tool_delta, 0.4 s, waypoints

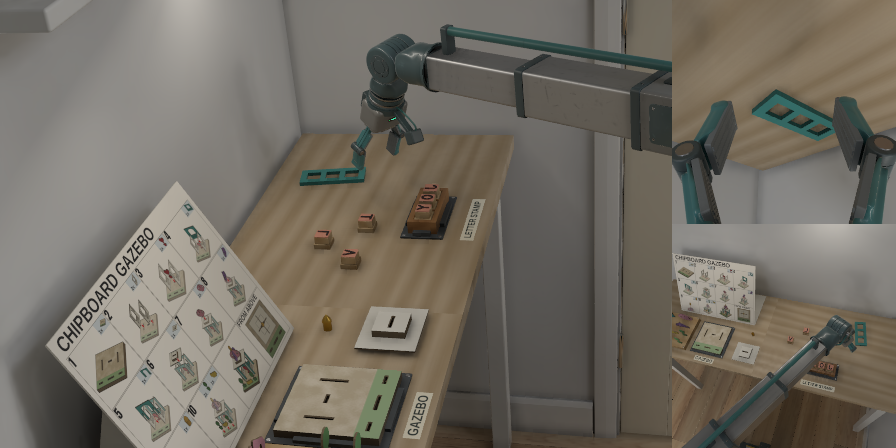R -30 922 1895, -21 93 28, -81 0 -59, 70. Base. Camera 1805, -6 49 87, 99 11 0

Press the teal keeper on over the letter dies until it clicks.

R417505546472498428500
